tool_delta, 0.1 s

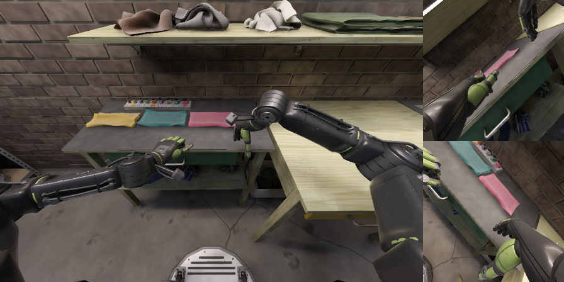R 119 403 376, 4 98 -17, -26 18 95, 92, tips 15 -7 124, 21 100 125, 4 100 125, -12 101 121, -27 99 105. L -134 448 353, 9 93 35, -24 36 -90, 0, tips 65 -96 79, 23 -80 105, 5 -84 111, -13 -79 106, -31 -69 91. Base. Head 0 45. Camera 1279, 0 71 71, 100 0 0

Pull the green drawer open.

R500500500500500500499t500500500i500500500m500500500r500500500l500502500 L493506516514499499500t500500500i500500500m500500500r500500500l500500500 B500500500 E499500
